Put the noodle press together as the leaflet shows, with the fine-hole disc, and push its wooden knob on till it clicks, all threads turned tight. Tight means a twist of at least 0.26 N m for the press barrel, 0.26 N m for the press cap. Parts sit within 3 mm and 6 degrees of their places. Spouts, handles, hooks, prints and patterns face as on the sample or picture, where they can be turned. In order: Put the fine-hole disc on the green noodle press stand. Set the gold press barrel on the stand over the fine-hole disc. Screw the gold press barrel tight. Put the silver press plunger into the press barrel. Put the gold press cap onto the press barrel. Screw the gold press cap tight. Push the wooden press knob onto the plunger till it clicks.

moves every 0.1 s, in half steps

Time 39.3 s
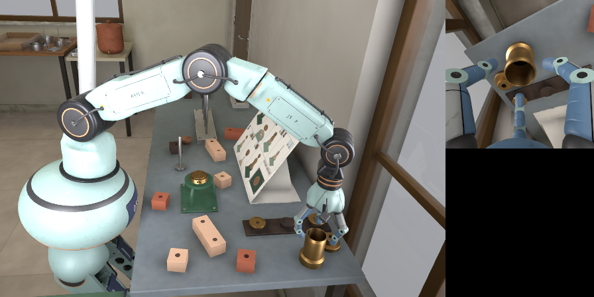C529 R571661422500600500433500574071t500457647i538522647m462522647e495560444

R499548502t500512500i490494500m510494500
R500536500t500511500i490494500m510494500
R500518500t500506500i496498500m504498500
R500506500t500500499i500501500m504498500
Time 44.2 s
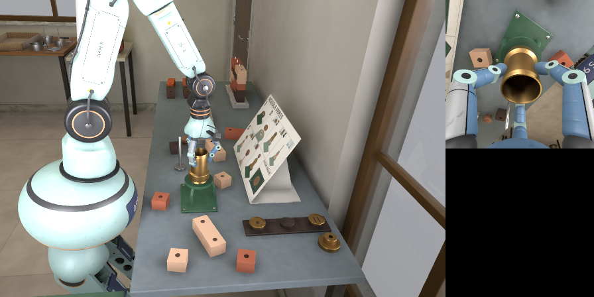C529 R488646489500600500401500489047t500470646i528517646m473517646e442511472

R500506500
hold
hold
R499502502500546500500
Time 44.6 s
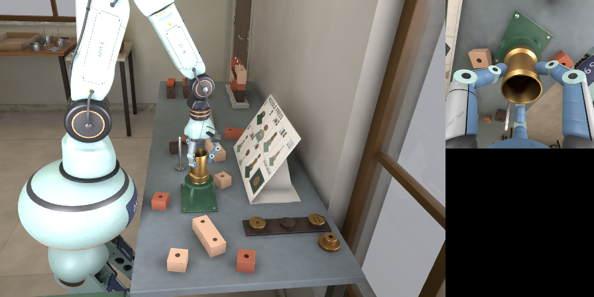C529 R488647489500600500401500489047t500471646i528517646m473517646e443512472

R499502502501592498500
R502502501501608498500
R501502503502612501500
R501502503502612501500
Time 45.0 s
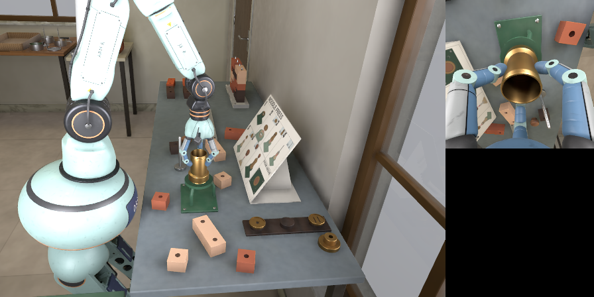C529 R488647489500600500419500559047t500470646i530516646m474517646e443512472

R501502503500612500500
R501502504500612500500
R501502504501614498500i458479473m538477474
R501502504501612498500
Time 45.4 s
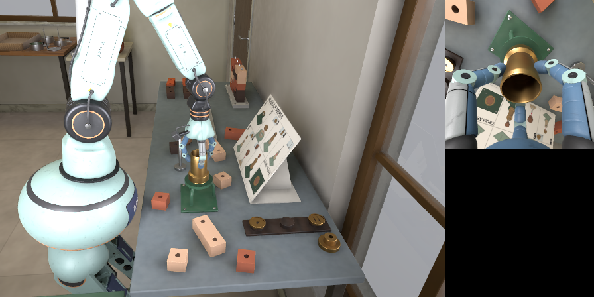C529 R488647488500600500490500599047t500470646i530515646m474516646e443512472

R502502505501612498500
R502502505501612498500
R502502505501612498500
R504502506503612499500
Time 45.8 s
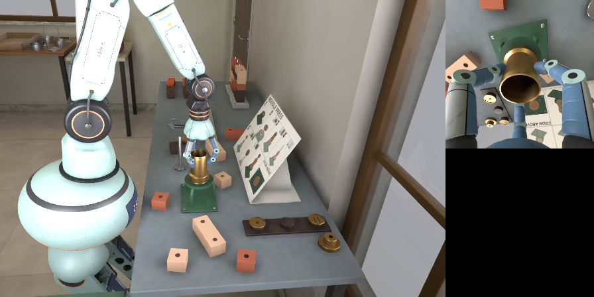C529 R487647488500600499566501575047t500469646i528515645m473515646e443512472

R504502506501612498500
R505502504501612498500
R505502504501612498500
R505502504501612498500i460479475
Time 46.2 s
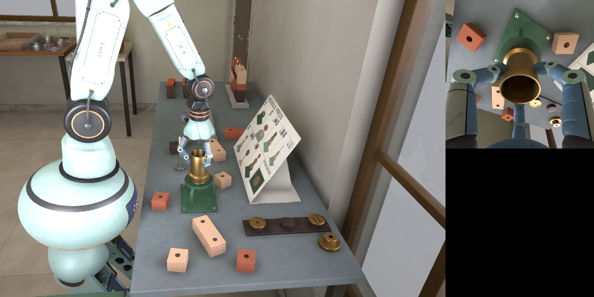C529 R487647489499600500600501500047t500469646i528516645m472515646e443512472

R505502504501612498500
R505502504501612498500
R505502504501610498500
R506502502499612497500
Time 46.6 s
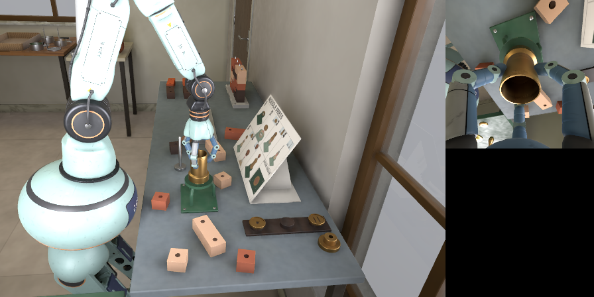C529 R487647489499600500568501427047t500470646i527517645m472515646e443512472

R506502502499614497500
R506502502501612498500m541480473
R504502501501612498500
R504502501500612500500
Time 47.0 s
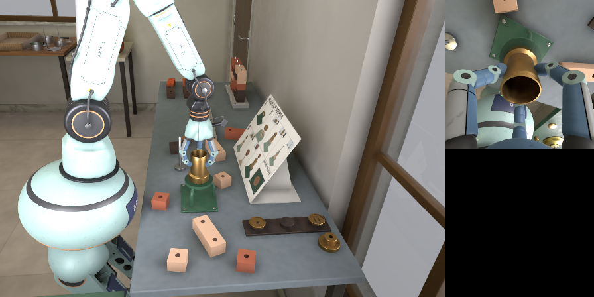C529 R487647489500600500491500400047t500470646i527517645m472516646e443512473

R504502499500612500500
R504502499498612499500t500531485i461476474
R502502501498604499500
R502502501501566498500
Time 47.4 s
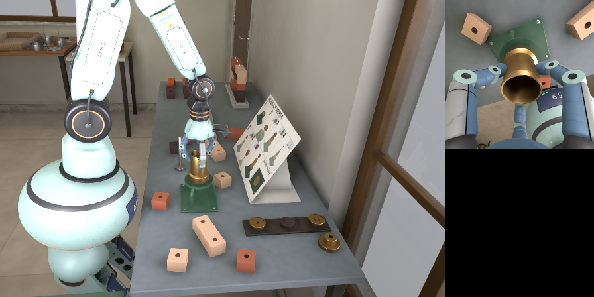C529 R488648489500600500422500437047t500471646i528517646m473517646e443512473

hold
hold
hold
R500498500
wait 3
R502502501t500520493i473485488m527485487
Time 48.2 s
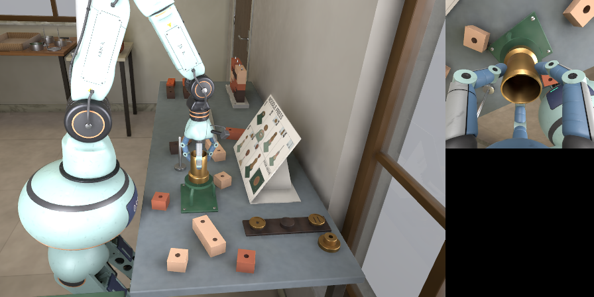C529 R488647489500600500416500446047t500471646i528517646m473517646e443512472

R502504501500498500500t500503499i495497499m505497499
R502504501500496500500t500498500i501501500m499501500
R502504501499486502500t500496500i503501500m497502500
R502504501499450502500t500491500i506503500m494503500
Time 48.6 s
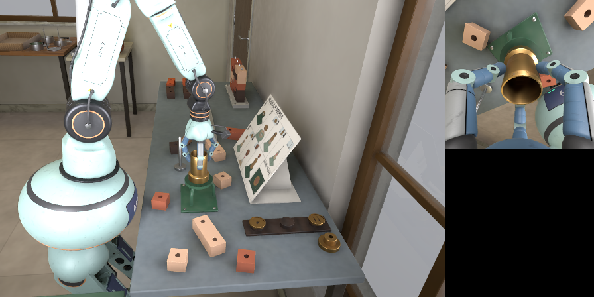C529 R488648489500600500422500438054t500467646i531519646m470519646e443512473

R500502500500412500500t500489500i508503500m493504500
R500500500500394500500t500492500i505502500m494503500
R500500500500390500500m497501500
R500500500500390500500
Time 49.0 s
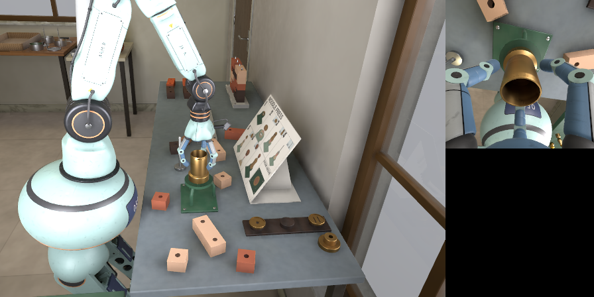C529 R488648489500600500489500401068t500458646i537521646m464521646e444512473

R500500500500390500500
R500500500500390500500
R500500500500390500500
R500500500499390502500
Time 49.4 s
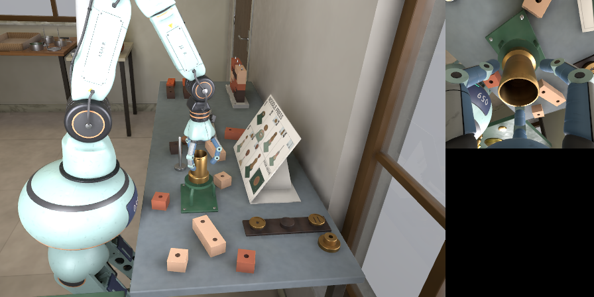C529 R488648489500600500566500425068t500458646i537521646m464521646e444512473

R500500500499392502500
R500500500500392500500
R500500500500390500500
R500500500500388500500
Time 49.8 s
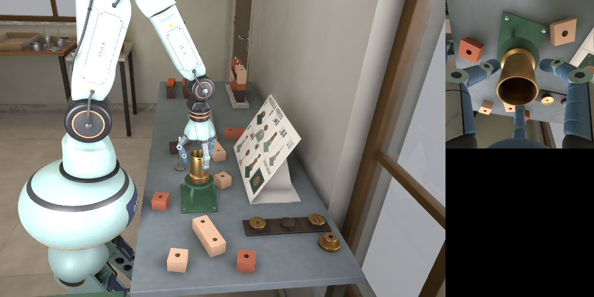C529 R488648489500600500600500497068t500458646i537521646m464521646e444512473

R500500500499390502500
R500500500499390502500
R500500500500390500500
R500500500500390500500
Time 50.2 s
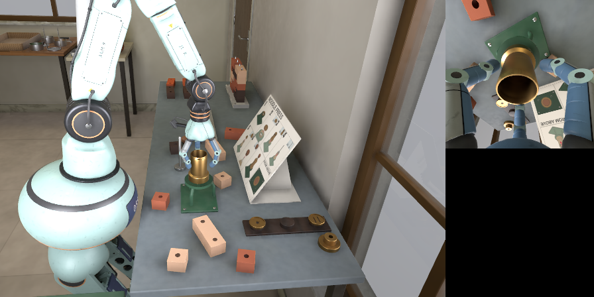C529 R488648489500600500569500572068t500458646i537521646m464521646e444512473

R500500500500390500500
R500500500500390500500
R500500500498390499500
R500500500498390499500
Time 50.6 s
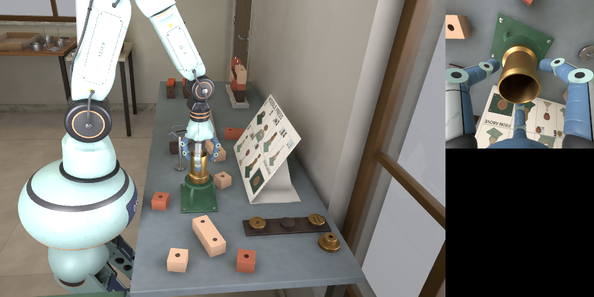C529 R488648489500600500493500600068t500458646i537521646m464521646e444512473

R500500500499390502500
R500500500499392502500
R500500500500390500500
R500500500500390500500
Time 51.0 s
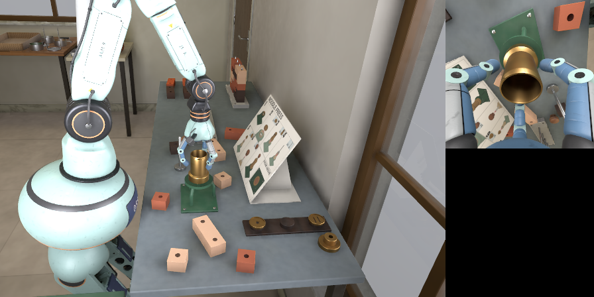C529 R488648489500600500422500563068t500458646i537521646m464521646e444512473

R500500500500390500500
R500500500500390500500
R500500500500398500500
R500500500500436500500
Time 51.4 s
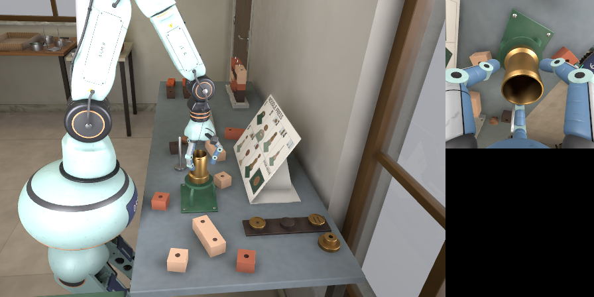C529 R488648489500600500400500492068t500458646i537521646m464521646e444512473

hold
R501500498500496500500
hold
R500500500
Rt500505500i495497500m505497500
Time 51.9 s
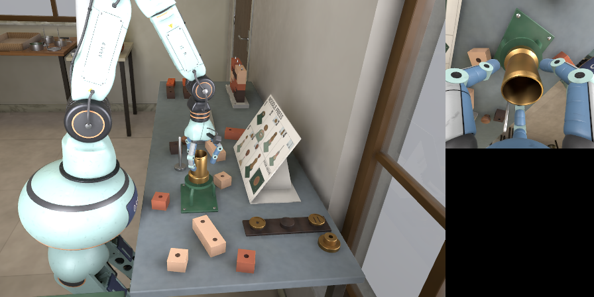C529 R488648489500600500401500487068t500458646i537521646m464521646e444512473

R500500500500502500500t500511500i490494500m510494500
R500500500500504500500t500511500i490494500m510494500
R500500500500504500500t500502500i496498499m503498499
R500500500500512500500t500509497i484491494m514492494
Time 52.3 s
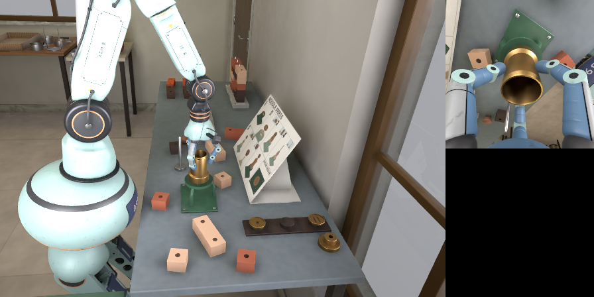C529 R488648489500600500401500489052t500468646i531517647m471517647e444512473

R500500500500540500500t500521491i469483484m529483484
R502500501500572500500t500530486i460478475m538478476
R501498503500588500500t500528486
R501498503500594500500t500527487m536479477
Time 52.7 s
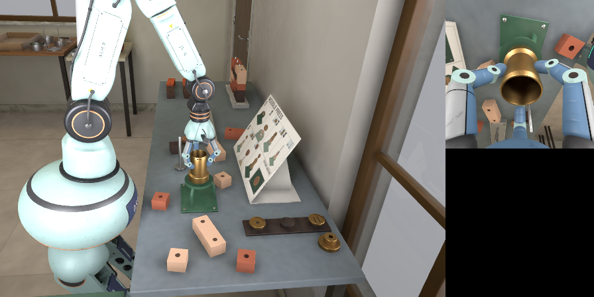C529 R488648489500600500406500535047t500470645i530515646m474516645e444512473

R501498503500598500500i460481476
R501498503501598498500
R501498503501598498500m534479478
R501498503500598500500
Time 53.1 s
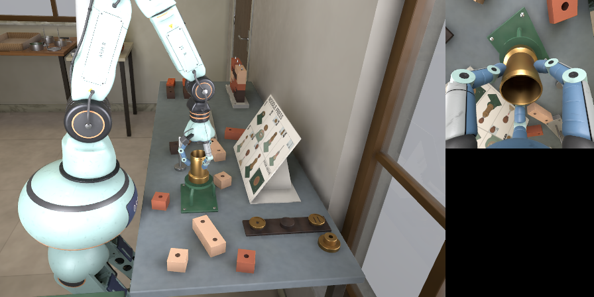C529 R488648489500600500453500588047t500469645i531514646m474516645e444512473

R501498503500598500500
R501498504501598498500
R501498504501596498500
R502498505501596498500t500529486i460483476m535481478
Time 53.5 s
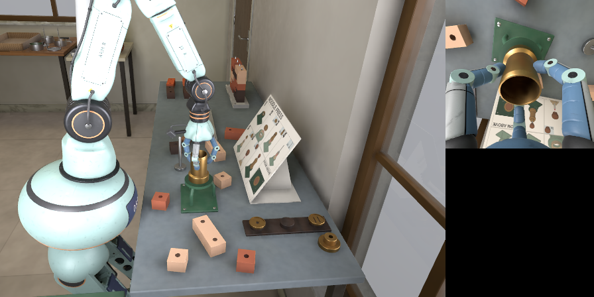C529 R487649488500600500524500597047t500469645i529514646m473514645e444512473

R503498503500586500500
R503498503501572498500
R502498505501566498500
R503498503501564498500
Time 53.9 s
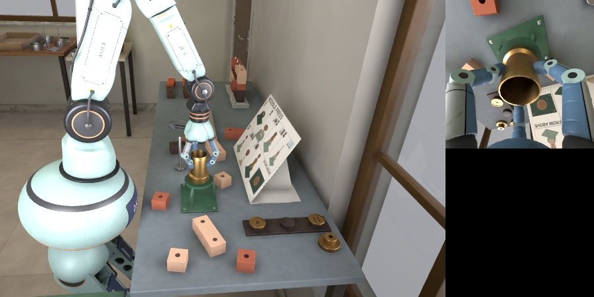C529 R487649489500600500574500568047t500468645i528514645m472514645e444512473

R505498504501564498500
R505498504501564498500
R505498504501564498500i463482477m538483477
R505498504501564498500
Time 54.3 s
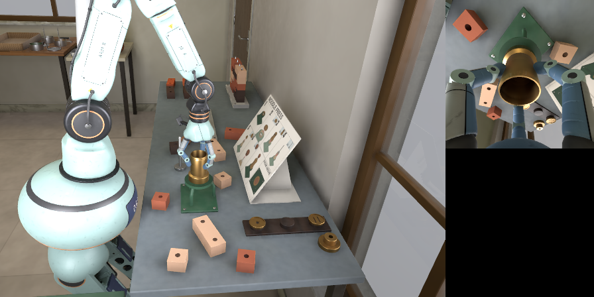C529 R487649489500600500597500525047t500468645i528515645m472514645e444512473

R505498504501564498500
R505498504501564498500
R505498504501566498500
R505498504501566498500
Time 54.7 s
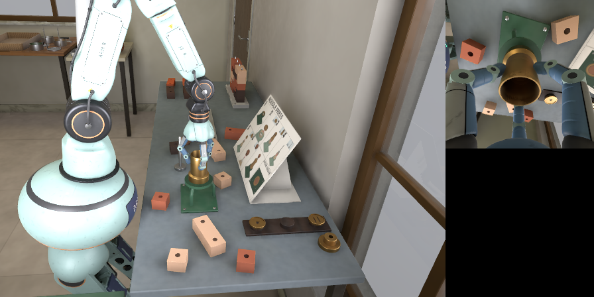C529 R487649489500600500597500477047t500469645i528515645m472514645e444512473

R505498504501564498500
R505498504501564498500
R505498504501564498500
R506498502501566498500
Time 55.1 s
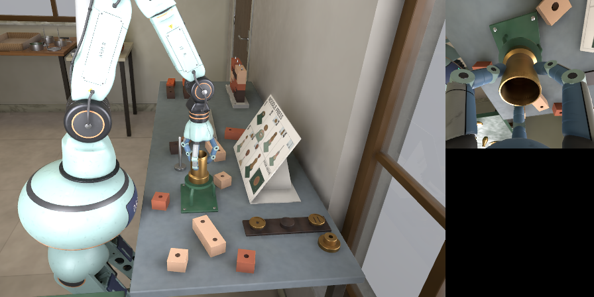C529 R487649489500600500575500434047t500469645i528515645m471514645e444512473

R506498502501566498500
R506498502500564500500
R506498502500564500500t500528487i463480477m539483476
R506498502501564498500
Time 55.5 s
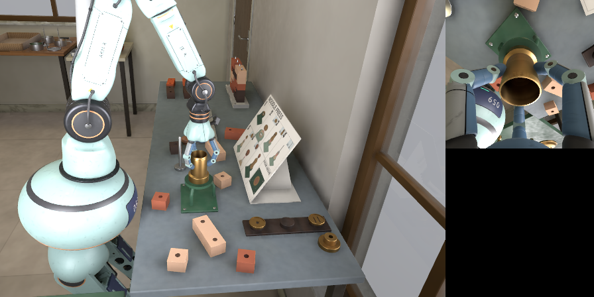C529 R487649489499600500536500407047t500469645i528515645m472515645e444512473

R506498502501566498500
R506498502501566498500
R506498502501566498500
R506498502501562498500t500527487i460485477m536477476
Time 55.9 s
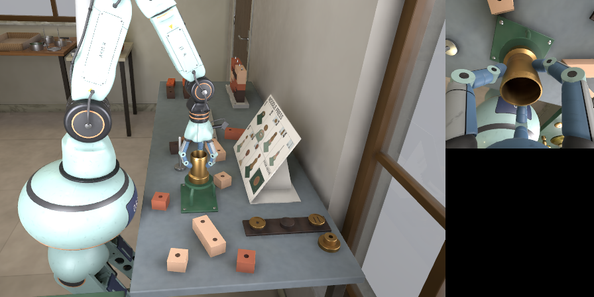C529 R487649489500600500488500401047t500470644i531510645m475521645e444512473

R504498499500548500500i458489477m534473476
R504498499500532500500i457493477m531469476
R500500500500492500500i456494477m531468476
R500500500m530466476
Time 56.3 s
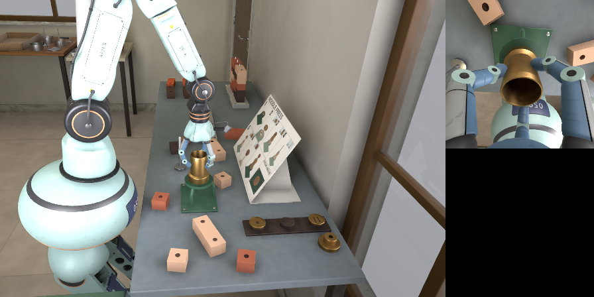C529 R487649489499600500471500404047t500471644i531509645m476523645e445512473

hold
Rt500526488i457493477m532468476
hold
Ri457494477m531467476
R500498500500506500500
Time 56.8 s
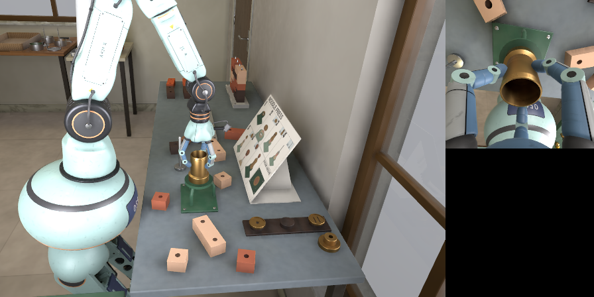C529 R488649489499600500474500403047t500471644i529511645m474521645e445512473

R502496501500510500500
Ri457495477m531466475
hold
Rt500525488i457497477m530464475
hold
R500496500501504498500t500517494i469492486m522474486
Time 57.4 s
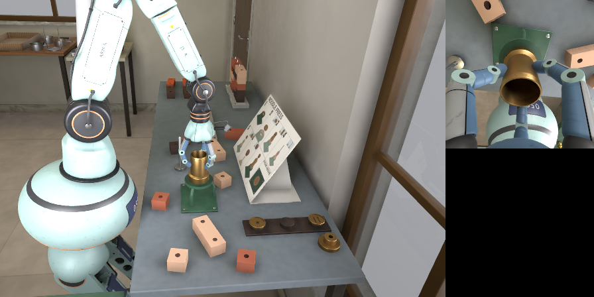C529 R488649489499600500472500404047t500471644i528513645m474521646e445512473

R500496500501500498500t500504499i493498498m506494498
R502496501500498500500t500499500i502499500m500501500
R501496503500498500500t500497500i503501500m498502500
R500498500500498500500t500494500i507504500m495503500
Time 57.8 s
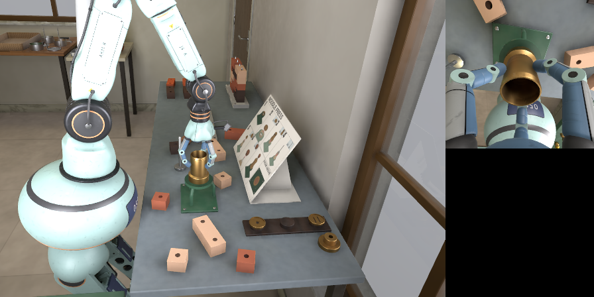C529 R488648489500600500474500403052t500468645i531513646m471523646e444512473

R500498500t500490501i507507500m493500500
R500492500t500492501i505507500m493499500
R499476502t500495501i502505500m496498500
R495458507500498500500i500502501
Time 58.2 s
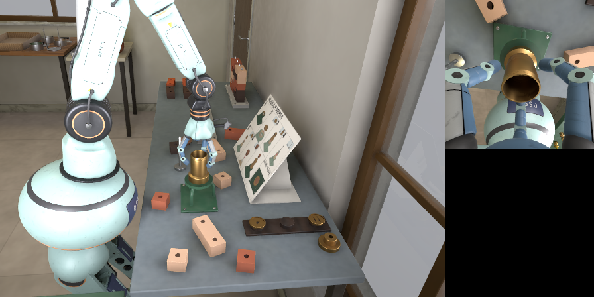C529 R488646489500600500475500403067t500459646i537520646m464522646e442511472

R488442521500490500500m499499501
R482440538501480498500
R475454553502468494500
R472472562505456491500m500499500
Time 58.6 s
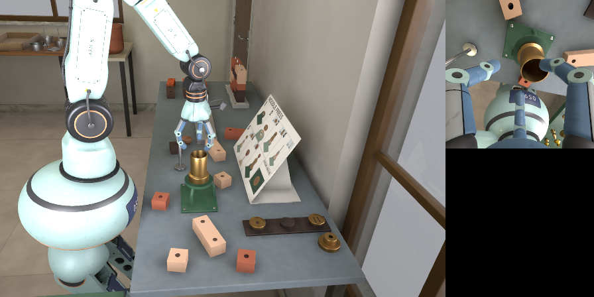C529 R484634497502600501490501401068t500459646i537520647m463522647e430508469

R470484566507452487500
R470492568507452486500i500501500
R473500571507452486500
R474504574506450489500
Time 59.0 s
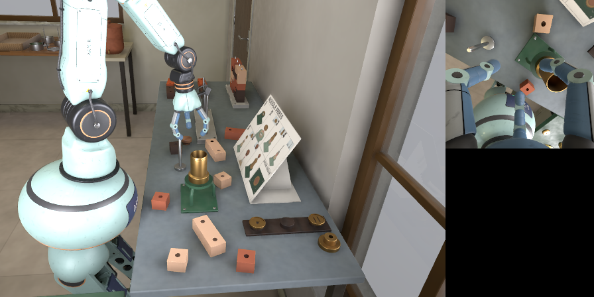C529 R478632512512599507526504404068t500459646i536521647m463521647e425507467

R468508572501450496500
R466512566495452502500
R469518563488454509500
R474524561485456512500
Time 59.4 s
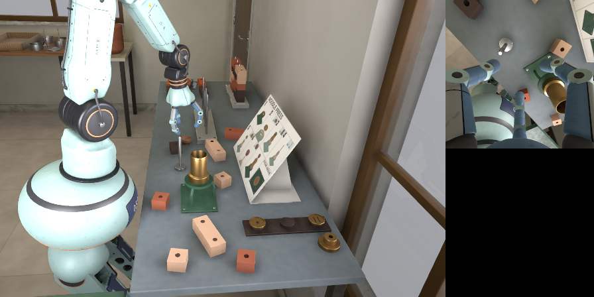C529 R471634527508599507559501419068t500459646i536521647m463521647e431509474

R480534550487458512500
R487538538490464509500
R493532519495474507500
R498524506499484504500
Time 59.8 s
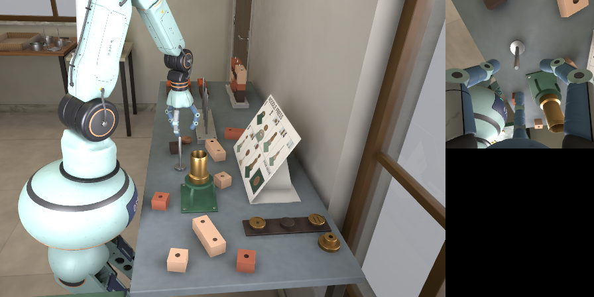C529 R468642535500600500578500438068t500459646i536521647m463521647e439512486

R500512500500492500500
hold
hold
R494514498t500502501i498499500m502499500
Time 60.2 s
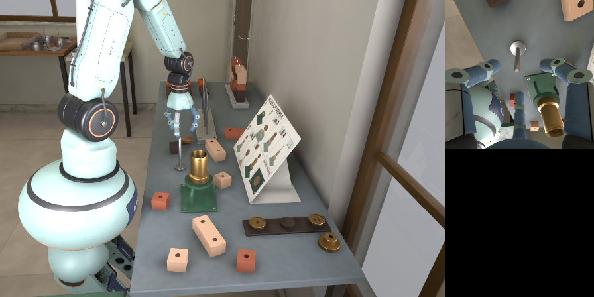C529 R468643535500600500581500441068t500459646i536521647m463521647e439513487

R491530495t500504501i496497500m505498500
R494542498t500505500
R498550499t500506500i495497500m505497500
R498544499t500506500i495498500m505497500
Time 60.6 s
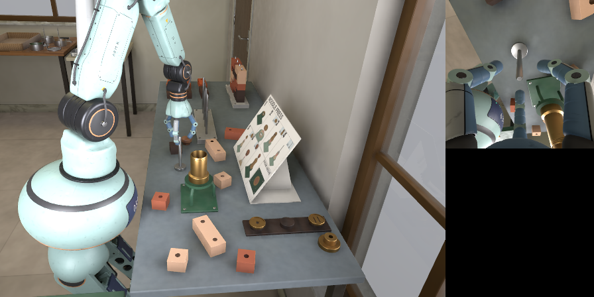C529 R466652534500600500580500441058t500463647i533519647m468519647e443516493

R500530500t500505500i495498500m505497500
R500516500t500505500i495497500m505497500
Rt500506500i495497500m505497500
Rt500505500i495497500m505497500
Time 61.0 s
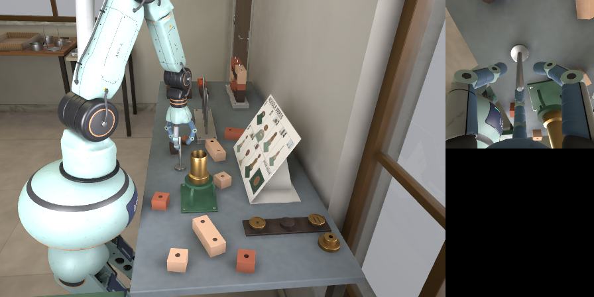C529 R466656534500600500580500441045t500470647i527516647m473515647e446518496

Rt500505500i495497500m505497500
Rt500505500i495497500m505497500
Rt500505500i495497500m505497500
Rt500505500i495497500m505497500
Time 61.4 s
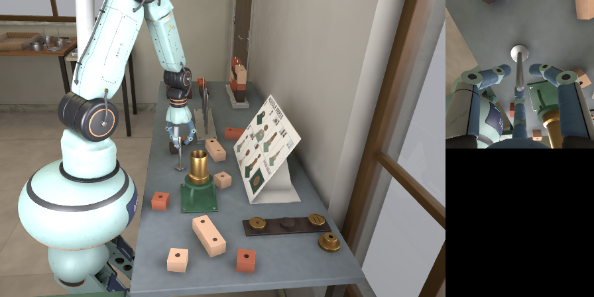C529 R466656534500600500580500441032t500477647i521512647m479512647e446518496

Rt500505500i495497500m505497500
Rt500505500i495497500m505497500
Rt500505500i495497500m505497500
Rt500505500i495497500m505497500
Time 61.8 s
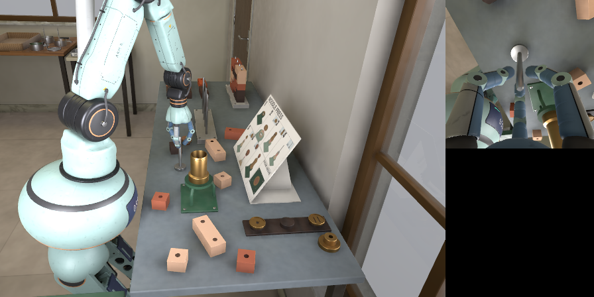C529 R466656534500600500580500441019t500483647i516509647m485509647e446518496

Rt500505500i495497500m505497500
Rt500505500i495497500m505497500
Rt500505500i495497500m505497500
Rt500500499i497498499m505497499
